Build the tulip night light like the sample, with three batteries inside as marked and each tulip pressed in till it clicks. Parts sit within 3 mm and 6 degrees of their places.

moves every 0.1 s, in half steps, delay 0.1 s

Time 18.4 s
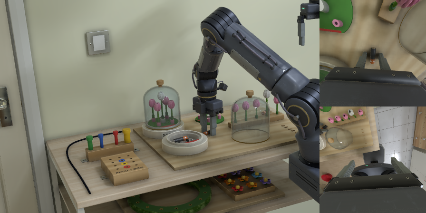C518 R624586664500600500597500526110e657531593 L531665678500600500561500421036e539559615

hold
hold
hold
hold
hold
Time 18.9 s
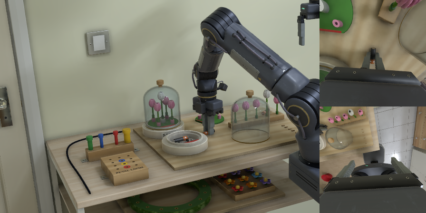C518 R624586664500600500597500526110e657531593 L531665678500600500561500421013e539559615

hold
hold
L501478498502502501500
L499456494502504501500
L484444477500508500500
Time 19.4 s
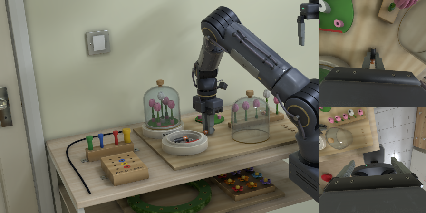C518 R624586664500600500597500526110e657531593 L531662678499600500561501420013e539558615

L467448456498510499500
L450458439500512500500
L444470430500514500500
L442476426500514500500
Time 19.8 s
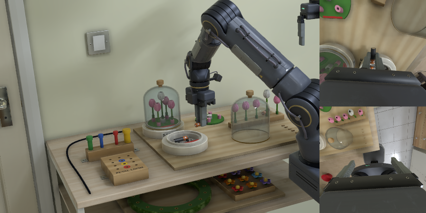C518 R624586664500600500597500526110e657531593 L523653668499600500554501416013e539552605

L442480429500512500500
L449490436500510500500
L457502446500510500500
L476514469
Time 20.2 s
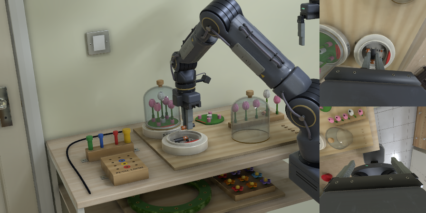C518 R624586664500600500597500526110e657531593 L511650654500600500547500412013e538548594

L490520486
L501514496
hold
hold
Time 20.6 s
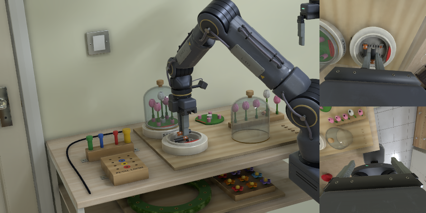C518 R624586664500600500597500526110e657531593 L509653651500600500545500411013e536549592

hold
hold
L503516499
L503534499500498500500
L502536497
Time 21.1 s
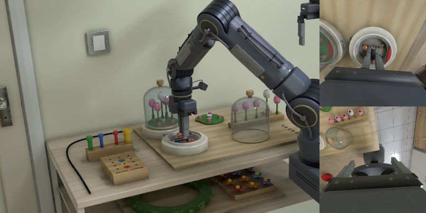C518 R624586664500600500597500526110e657531593 L509656651500600500545501411013e536550593

L501526498
L502518497
L503516499
L504518498
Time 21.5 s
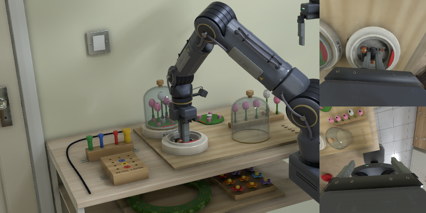C518 R624586664500600500597500526110e657531593 L509660651500600501546501411013e534553595

L502522497
L502520497
hold
hold
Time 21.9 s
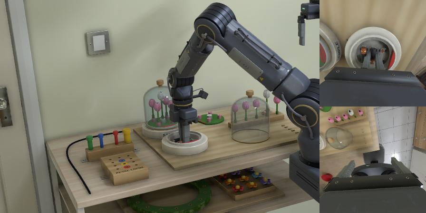C518 R624586664500600500597500526110e657531593 L509662651499600501546501411013e533553595

L502506497
L502500497498500499510
L502498497498500499505
hold
hold
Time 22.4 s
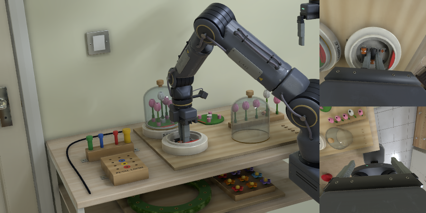C518 R624586664500600500597500526110e657531593 L509662651500600500546500411014e533553595

L503494499
L502474501
L505452503
L522446525499496502500
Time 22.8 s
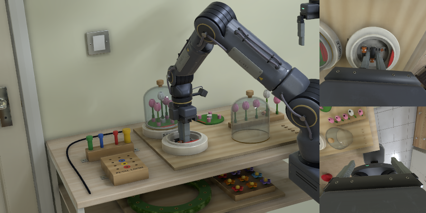C518 R624586664500600500597500526110e657531593 L509659651500600500546500411018e534553595

L541454553498490503518
L556476577495488504500
L562492586495488504500
L565500589498488503500
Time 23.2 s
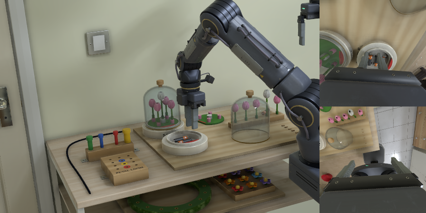C518 R624586664500600500597500526110e657531593 L517651664498600497552499414033e538550600

L567498590498488503500e516528569
L569498594498488503500
L567500590498488503500
L568500591497488505500
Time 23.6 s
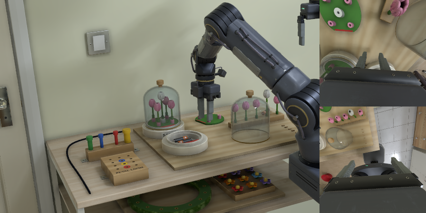C518 R624586664500600500597500526110e657531593 L531652683496600495559498419036e542556615

L567498590497488505500
L574498587498488503500
L578500581498486503500
L584500572499486504500
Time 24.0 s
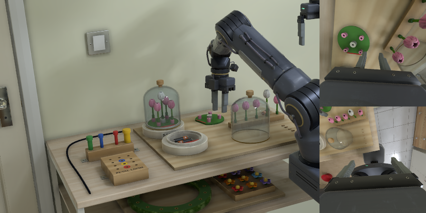C518 R624586664500600500597500526110e657531593 L546652702494599492566498425036e551564632

L591498565499488504500
L600498556497488505500
L604498547497488505500
L609500539499488504500
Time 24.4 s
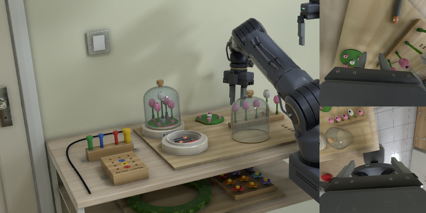C518 R624586664500600500597500526110e657531593 L565652715492599489573498432036e565572645

L607500532499488504500
L602504529498490503500
L589508525498490503500
L556520514
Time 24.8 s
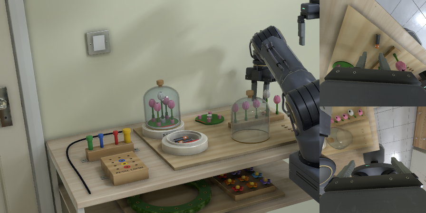C518 R624586664500600500597500526110e657531593 L587653723490599486579500438036e581581653

L525528505
L504520501
L501506498
hold
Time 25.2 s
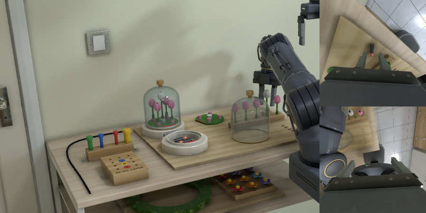C518 R624586664500600500597500526110e657531593 L592657724490598486580500440036e588587656

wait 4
L498500496
hold
L499498497
hold
